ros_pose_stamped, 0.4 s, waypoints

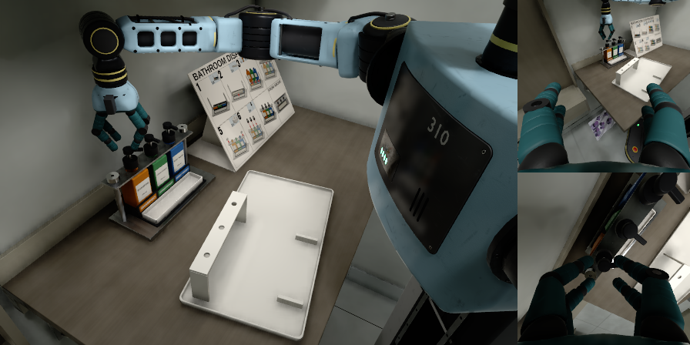R 556 -328 1073, -1 0 -100, -100 -4 1, 26, tips 19 -21 131, 19 21 131, -19 21 131, -19 -21 131. L 326 283 1178, 37 -85 -37, -93 -37 -8, 112, tips 19 66 131, 19 -66 131, -19 -66 131, -19 66 131. Base. Camera 337 321 1506, -9 -77 -63, -100 7 5
right_pose: {position: {x: 0.5556, y: -0.3278, z: 1.0726}, orientation: {x: 0.722, y: -0.692, z: -0.001, w: 0.004}}
right_gripper: {position: 0.0262}
right_thumb: {thumb_x: 0.0186, thumb_y: -0.0212, thumb_z: 0.1306}
right_index: {index_x: 0.0186, index_y: 0.0212, index_z: 0.1312}
right_middle: {middle_x: -0.0186, middle_y: 0.0211, middle_z: 0.1309}
right_ring: {ring_x: -0.0186, ring_y: -0.0211, ring_z: 0.1312}
left_pose: {position: {x: 0.3257, y: 0.2833, z: 1.1775}, orientation: {x: 0.672, y: -0.481, z: 0.484, w: 0.288}}
left_gripper: {position: 0.1117}
left_thumb: {thumb_x: 0.0186, thumb_y: 0.0661, thumb_z: 0.1310}
left_index: {index_x: 0.0186, index_y: -0.0661, index_z: 0.1310}
left_middle: {middle_x: -0.0186, middle_y: -0.0661, middle_z: 0.1310}
left_ring: {ring_x: -0.0186, ring_y: 0.0661, ring_z: 0.1310}
base: {forward: 0.0000, left: 0.0000, turn_left: 0.000}

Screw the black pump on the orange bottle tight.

right_pose: {position: {x: 0.5556, y: -0.3278, z: 1.0321}, orientation: {x: 0.739, y: -0.673, z: -0.001, w: 0.004}}
right_gripper: {position: 0.0263}
right_thumb: {thumb_x: 0.0186, thumb_y: -0.0207, thumb_z: 0.1305}
right_index: {index_x: 0.0186, index_y: 0.0208, index_z: 0.1311}
right_middle: {middle_x: -0.0186, middle_y: 0.0209, middle_z: 0.1310}
right_ring: {ring_x: -0.0186, ring_y: -0.0210, ring_z: 0.1313}
left_pose: {position: {x: 0.3256, y: 0.2834, z: 1.1775}, orientation: {x: 0.673, y: -0.480, z: 0.483, w: 0.289}}
base: {forward: 0.0002, left: 0.0001, turn_left: 0.000}
